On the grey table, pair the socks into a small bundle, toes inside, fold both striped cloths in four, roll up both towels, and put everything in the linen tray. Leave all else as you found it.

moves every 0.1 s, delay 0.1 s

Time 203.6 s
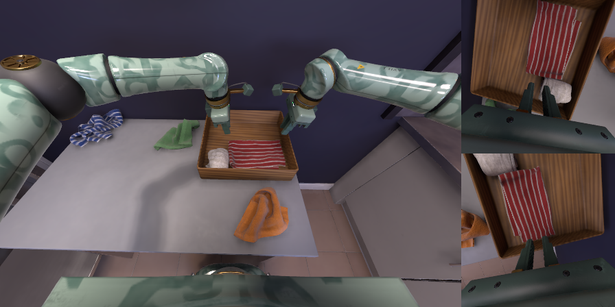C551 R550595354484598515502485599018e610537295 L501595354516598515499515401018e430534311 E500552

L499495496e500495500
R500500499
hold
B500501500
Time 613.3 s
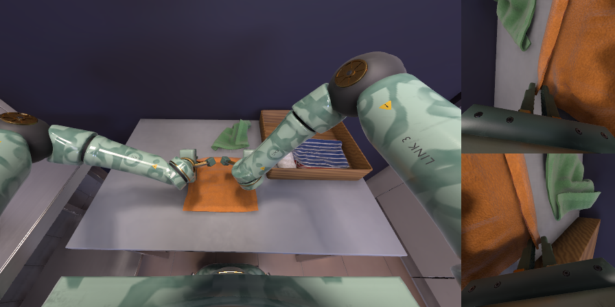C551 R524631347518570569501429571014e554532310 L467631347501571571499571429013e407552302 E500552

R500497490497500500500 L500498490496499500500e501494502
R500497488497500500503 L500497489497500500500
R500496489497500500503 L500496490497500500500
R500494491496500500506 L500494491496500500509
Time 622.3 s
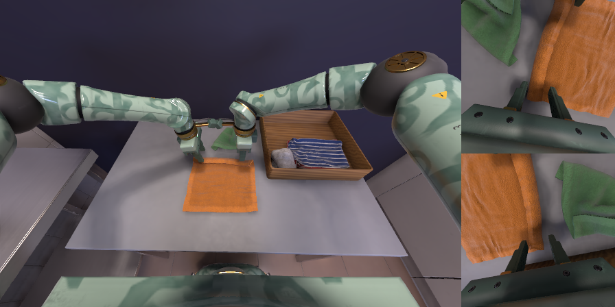C551 R513620346500600503501497600042e568532311 L476622347520598503499503400042e412537306 E500552

hold
hold
R501508500497500501497 L500505502498500500497
R501516501493500502496 L500511505496500500496
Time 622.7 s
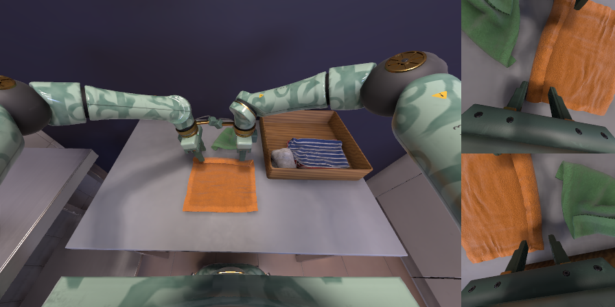C551 R513620347500600503501497600042e568532311 L476622347521598499499500400042e413538307 E500552

R501520501492500502500 L500515506494500500500
R500519501492500502500 L500515505494500500500
R499518500 L500515503496500500500
R500516499498500501500 L500515501
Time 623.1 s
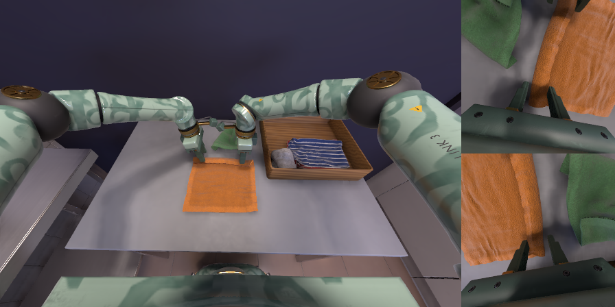C551 R514628347497600493501507600038e566540311 L476628349521597492499492400038e417544308 E500552

R501512500499500500500 L500512499499500500500
R500509500499500500495 L500509499499500500494
R500504499499500500500 L500505499499500500500
R500501499498500500491 L500502499498500500495
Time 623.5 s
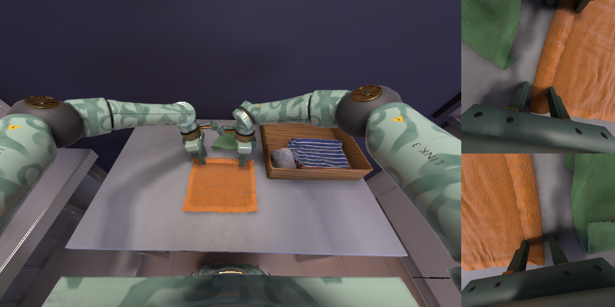C551 R514633347496599490501510599036e564545311 L476633350521597489499489401032e420548308 E500552

R500501499497500500500 L500502499498500500500
R499502499498500500493 L500502499498500500493
R500501498498500500500 L500502498498500500500
R500501497498500500495 L500502497498500500495
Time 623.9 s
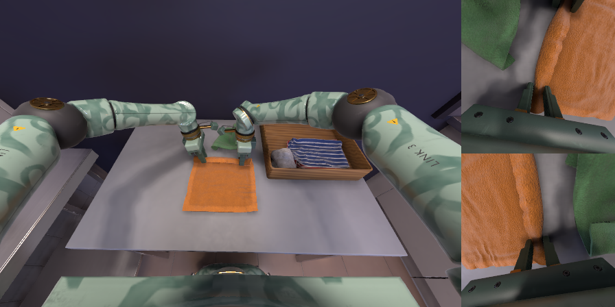C551 R514634347496599486501514599021e563546311 L476633350521597486499486401021e421549309 E500552

R500501497498500500500 L500502496498500500500
R500502497498500500494 L500502496497500500494
R500502497497500500500 L499502496
R500502497497500500497 L499503497498500501497
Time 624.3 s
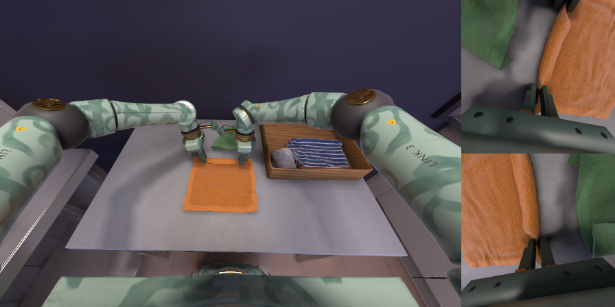C551 R514633346496599483501517599011e563546311 L476633349521596483499483401011e421550309 E500552

R500502496498500500500 L499502497497500501500
R500502496498500500500 L500503497
R500502497497500500500 L500503497498500500500
L500502496498500500500
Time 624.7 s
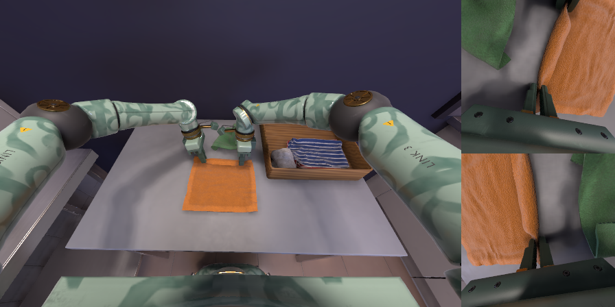C551 R514633345496598480501520598008e562547311 L476633348521596480499480402009e422550309 E500552

R500502498 L500502497498500500500
R500502498499500499500
hold
hold
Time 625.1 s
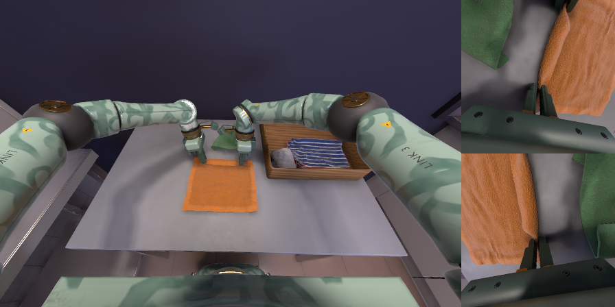C551 R513633345496597478501522598008e561548311 L476633347521595478499478403008e423550309 E500552

R501498499505500500500 L499499499505500500500e492490499
R502494499510500500500 L498494498510500500500e484483498
R502490499513500500500 L498490497513500500500
R501488499513500500500 L499488497513500500500
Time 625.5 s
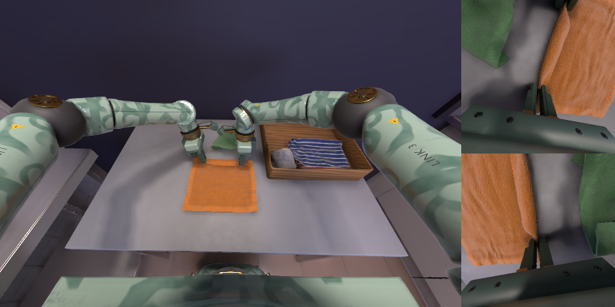C551 R514632344497599484501516599007e564545311 L476632347521597484499484401008e420547308 E500552

R501489500513500500500 L499489497513500500500
R501491500513500500500 L499491497513500500500
R501494498513500500500 L499495495513500500500
R501497496513500500500 L500497494513500500500
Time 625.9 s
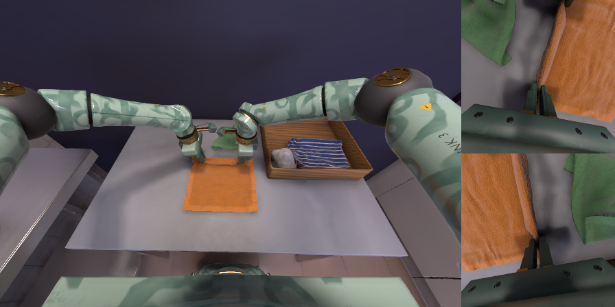C551 R514628345497600504501496600007e570537311 L475628346521598503499504400007e412540306 E500552

R501498493514500500500 L500498493514500500500
R500498492514500500500 L500498492514500500500
R500499492514500500500 L500498493514500500500
R500499493513500500500 L500499494514500500500
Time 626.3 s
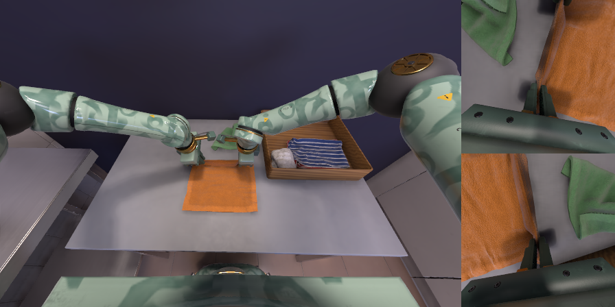C551 R514627342497597524501476597007e572532310 L475627343521595523499523403007e408537304 E500552

R500499495508500500500
L500499499503500500500
hold
hold
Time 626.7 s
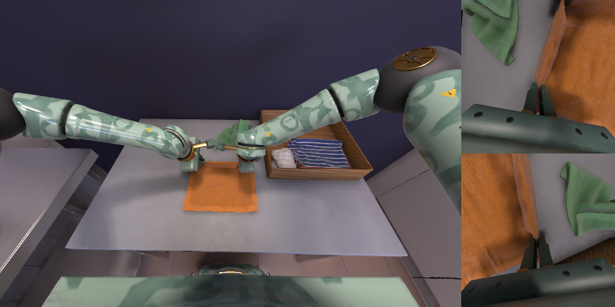C551 R514627341497593536501464593007e572530310 L476627342521591534500535406007e406538303 E500552

hold
R501503498504500500500 L499503498504500501500
R501506497508500500500 L500506497508500501500
R500507496510500500500 L500507495510500500500e495513497
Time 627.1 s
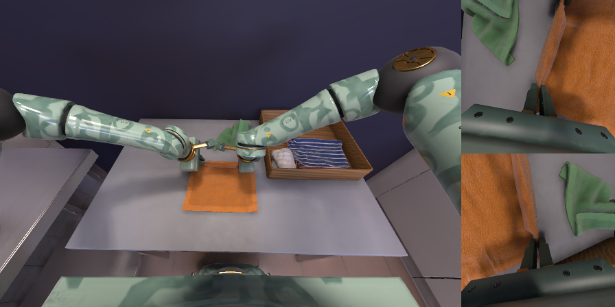C551 R514627340497593537501463593007e571531310 L475627341521591536499537407007e405539303 E500552

R500506495510500500500 L500505495510500500500
R500504493508500500500 L500504494508500500500
R500502492506500500500e492500501 L500502493507500500500
R501501492506500500500 L500502492506500500500
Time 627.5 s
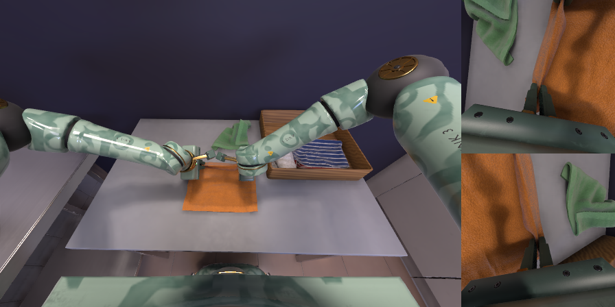C551 R514630339497587550501450587007e569533311 L475630340521585548499549413007e404544302 E500552

R500501492506500500500 L500502491505500500495
R500501493505501499500 L500500493505500500500
R500501494505500499500 L500500493505500500500
R500500496503500500500 L500500496504500500500
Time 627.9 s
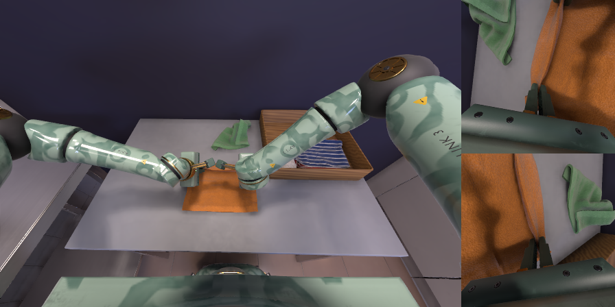C551 R514630335497583556501444583007e566533311 L475630336521581555499556417005e402548300 E500552

hold
L500500500
hold
hold
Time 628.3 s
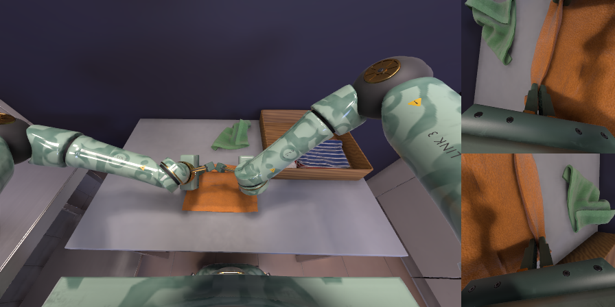C551 R514630334497581558501442581007e565534311 L475630335521579557499559419005e401550300 E500552

hold
R500499498500500500505 L500499499499500500510
R500498497499500500510 L500499497498500500513
R500498496498500500500 L500499495498500500500
R500497495497500500503 L500498494498500500500
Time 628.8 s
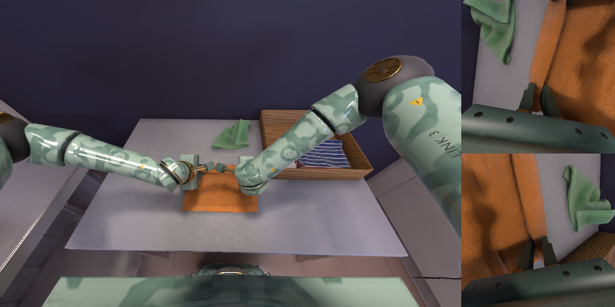C551 R514630334497582558501442582017e565533311 L475630335521580556499557418017e401549300 E500552

R500496493496500500500 L500496493497500500500
R500494491496500500500 L500494491496500500505
R500492491496500500500 L501492491495500500500
R500491493495500500509 L500490493494500500506
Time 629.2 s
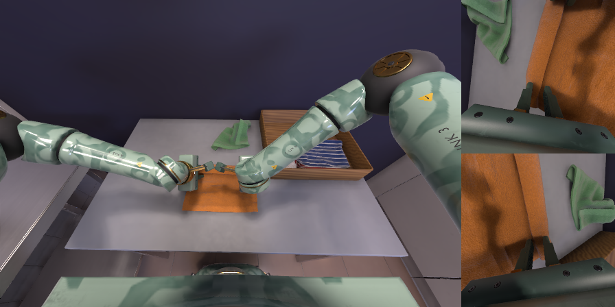C551 R514628330497585553501447585020e567532311 L475628331521583552499553415023e401547300 E500552

R501488496490500500500 L500488497490500500500e503476503
R500486499485500500506 L500486500486500500507
R500486502484500500500 L500485502484500500500
R500488502483500500505 L500487502483500500505
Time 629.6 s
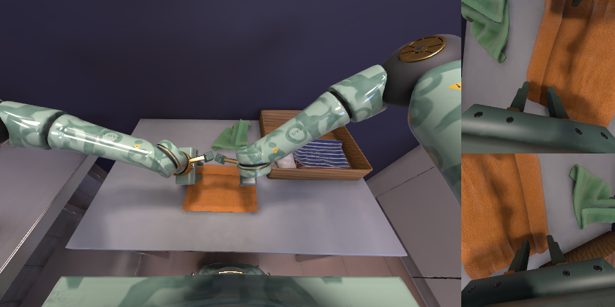C551 R514624330497592539501461592035e571527310 L475623331521590538499539408036e401539301 E500552

R500491504482500500500 L500491504482500500500
R500494506482500500505 L500495506481500501505
R500497507481501500500 L500497508481499501500
R500498508481501500505 L500497508481499500505
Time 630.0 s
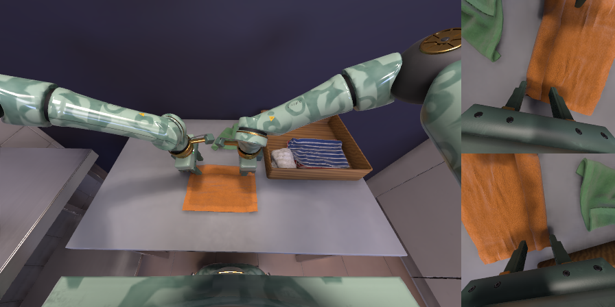C551 R514620332497599514501486599045e574525309 L475620333520597513499514401046e405530303 E500552

R500498508481500500500 L500498507481500499500
R499498506482499500500 L501499505482500499500
R499499503489499501500 L501499503488500500500
R500499500496500501500 L501499500
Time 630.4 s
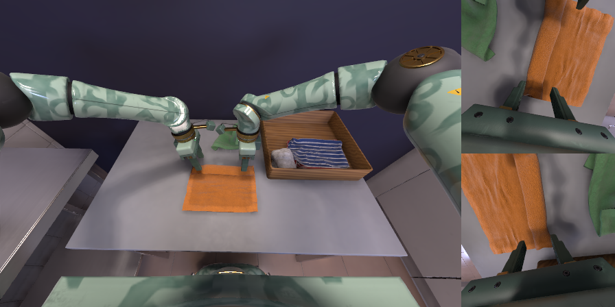C551 R514620335497599487501513599050e572530310 L475619336521597488499488401051e410533305 E500552

hold
R500500499
hold
R500500500
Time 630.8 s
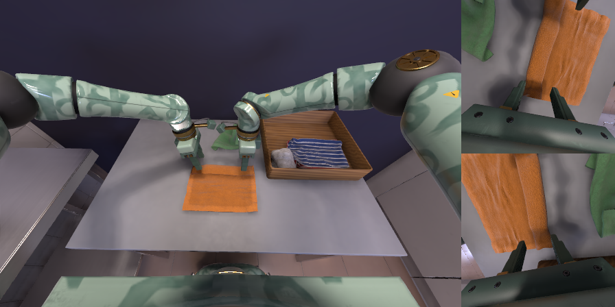C551 R514620335496599486501514599050e572532310 L475619336520597486499486401051e412534306 E500552

hold
R500502500499500500500 L500502501499500500500
R500509503496500500500 L500509504496500499500
R500515504494500500497 L500515505493500500497
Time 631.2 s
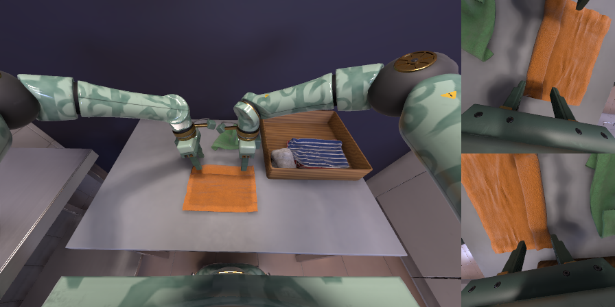C551 R514621335496599485501515599050e572532311 L475620337520597485499485401051e412534306 E500552

R500518505493500500500 L500518505493500500500
R500517503494500500500 L501517503494500500500
R500516501496500500500 L500516501496500500500
R500515499498500500500 L500515500498500500500
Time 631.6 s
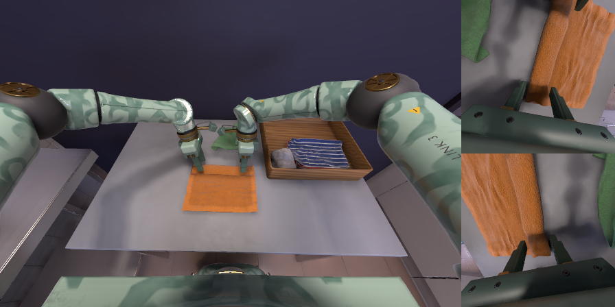C551 R514628337496597475501525597047e567540311 L476628338520595475499475403048e417542308 E500552

R500513499498500500500 L500513499499500500500
R500508499498500500495 L500508499498500500495
L500503499498500500500
R500501499499499500495 L500502498498500500494
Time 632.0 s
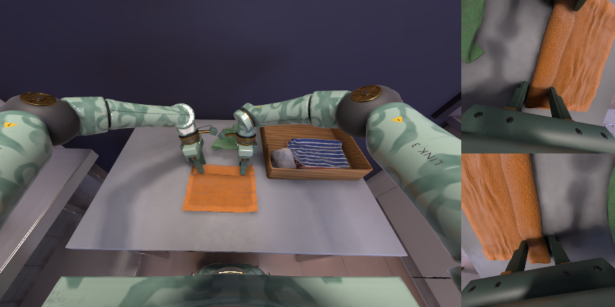C551 R514632337496596472501528596042e565545311 L476632339521594472499472404042e419546308 E500552

R500501498498499500500 L500503497498500500500
R500501497498500500493 L500502497498500500494
R500501496497501500500 L500503495498500500500
R500501496498500500494 L500502495498500500494
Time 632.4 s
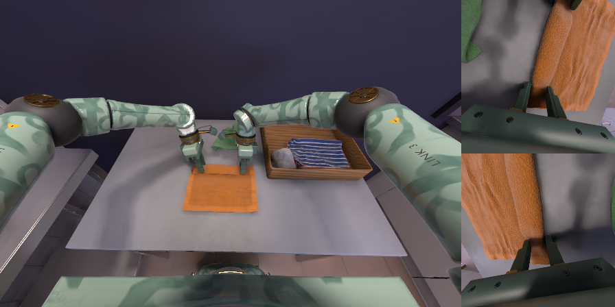C551 R514633336496595470501530595029e564545311 L475632338521593470499470405030e420547308 E500552

R500501496498500500500 L500502494497500500500
R500500496498500500494 L500502495497500500494
R500501496498500500500 L500502495497500500500
R500501497498500500494 L500502496497500500493
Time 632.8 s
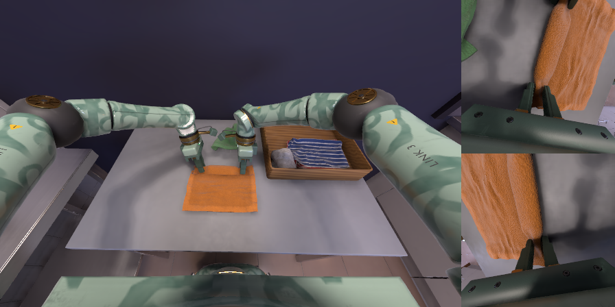C551 R514633335496594467501533594018e564546311 L475632337521592468499467406019e420548308 E500552

R500500498498500500500 L500502495
R500501498 Le498505499
R500501499499500500500 L500501498499500500500
hold
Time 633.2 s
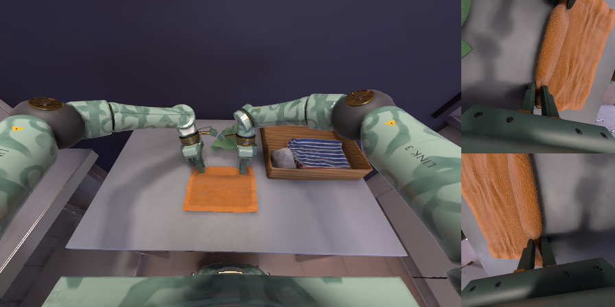C551 R514633334496593465501535594013e563546311 L475632336521592465499465406013e420549308 E500552

hold
R501499498506500499500 L500500498506500501500
R501498497512500499500 L500498496512500501500
R501496495515500500500 L500496495514500500500
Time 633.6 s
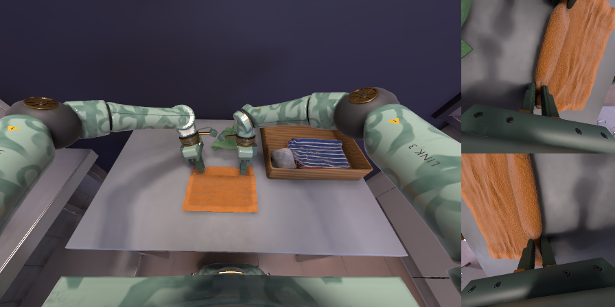C551 R514633334497595469501531595013e564545311 L476632335520593470499469405013e419548308 E500552

R500495495515500501500 L500496495514500500500
R500495495514500500500 L499496495515500500500
R500497496511500500500 L500496496511500500500
R500498497 L500498497505500500500
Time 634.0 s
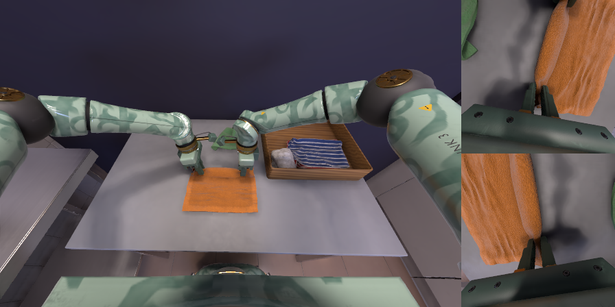C551 R514631332497599490501510599012e570538311 L475631333520597490499490401012e411543306 E500552

hold
hold
hold
R500499497507500500500 L500499497507500500500
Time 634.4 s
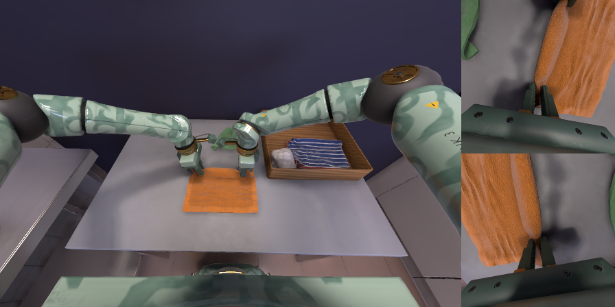C551 R514631331497600492501508600012e572537311 L475630333520598492500492400012e410541305 E500552

R501498495513500500500 L500498495513500500500
R501497493515500500500 L500497493515500500500
R501497492515500500500 L500497493515500500500
R501498492515500500500e501492499 L500497493515501500500
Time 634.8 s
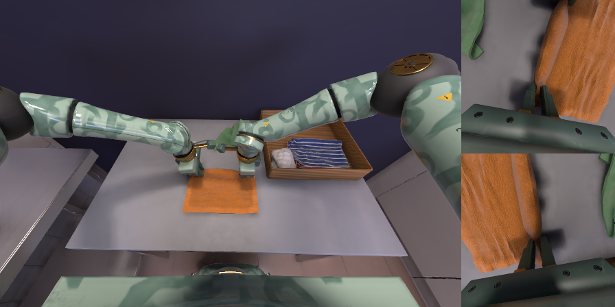C551 R514630330497599510501490600012e572533311 L475630331520598509500509400012e407539304 E500552

R500498492515500500500e501500500 L500498493516501500500
R500499492514500500500e498503501 L501499492515500500500
R500500492513500500500 L501500492513500500500
R500500493513500500500 L500500493513500500500
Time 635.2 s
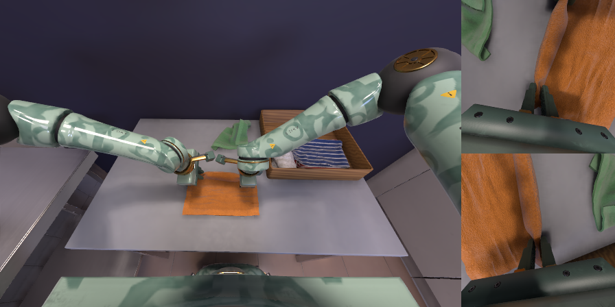C551 R514629326497595531501469595012e572531310 L475629328521593530499530405012e403539302 E500552

R500500492513500500500 L500500492513500500500
R500501492513500500500 L500501492513500500500
R500501494512500500500 L500501494512500500500
R500500497507500500500 L500500497507500500500
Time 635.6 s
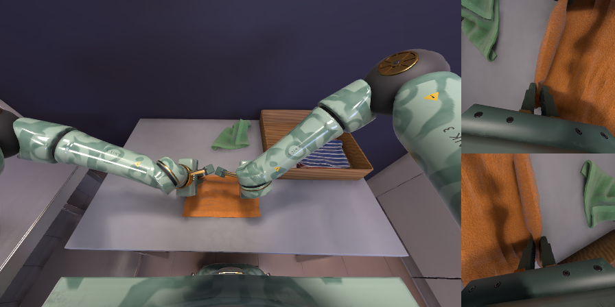C551 R514629323497588548501452588012e568531311 L475629325521586547499548412012e401546300 E500552

L500500499
hold
L500500499500500500500
R500500499 L500500499
R500500499500500499507 L500500499500500500507
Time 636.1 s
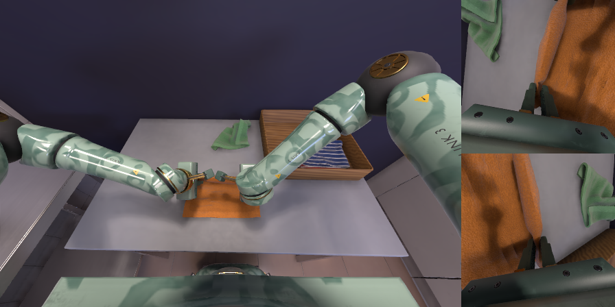C551 R514629323497586551501449586012e566532311 L475629324521584550499551414012e400549299 E500552

R500499498499500499500 L500499498499500500500
R500498496498500500506 L500498496498500500507
R500497494 L500497495498500500500
R500497493498500500500 L500497494498500500500
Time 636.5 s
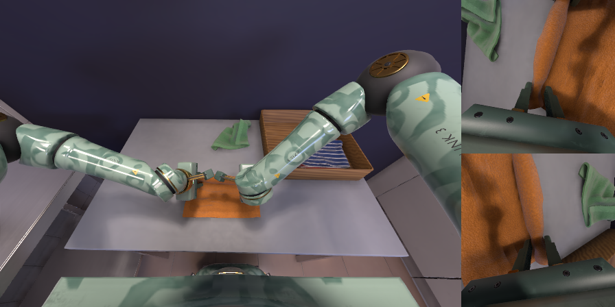C551 R514629322497586550501450587026e566532311 L475629323521585549499550413026e400548299 E500552

R500497492497500500500 L500497492497500500500
R500498490497500500504 L500498490497500500504
R500498488497500500500 L500498488497500500500
R500498488497500500500 L500498487497500500500e501495500
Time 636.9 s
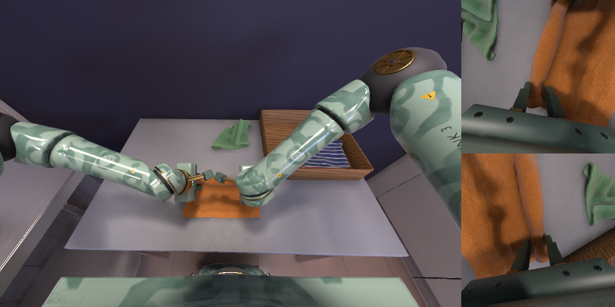C551 R514628318497588547501453588030e566531311 L475628320521586546499547412030e400547299 E500552

R500497489497500500500 L500498488497500500500
R500497490496500500506 L501496491496500500506
R500493493491500500500 L500493494491500500500
R500487497487500500504 L500487496487500500504
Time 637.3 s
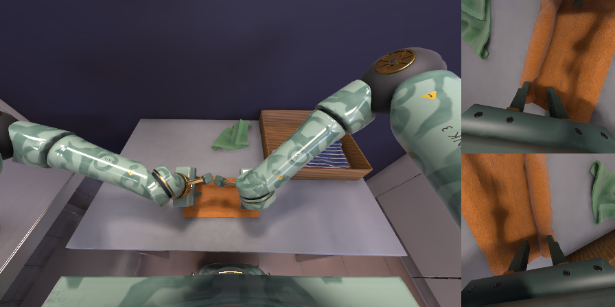C551 R514628314497590543501457590036e567531311 L475628316521589541499543410036e400546300 E500552

R500485498485500500500 L500484497485500500500
R500485498485500500504 L500485498484500500504
R500489501484500500500 L500489501484500500500
R500493504483500500504 L500493505483500500504
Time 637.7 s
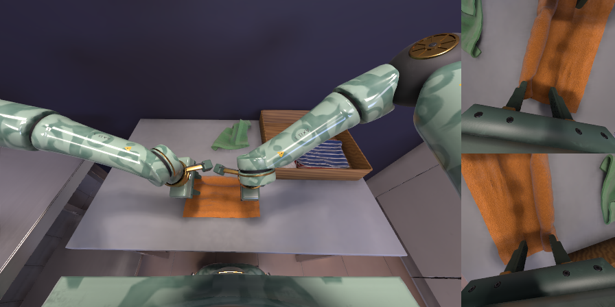C551 R514622313497597524501476597044e573526310 L475622315521595522499523403044e400536300 E500552

R500496508482501500500 L500496508482500500500
R500497510482501500504 L500497510482500500504
R500498509482500500500 L500498510483500500500
R499498508484500500500 L500498508484500500500
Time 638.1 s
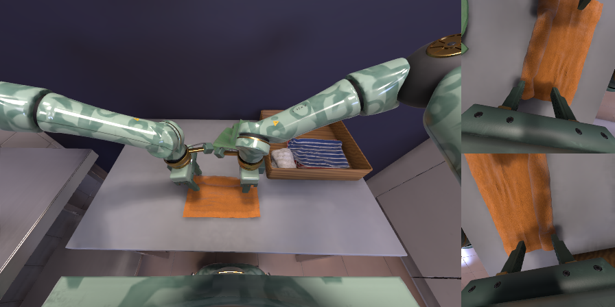C551 R514620316497600498502502600052e577527309 L475620318521598498499498400052e403531301 E500552

R499499504490500501500 L501498503490500500500
R500499501 L501499500496500500500
hold
hold
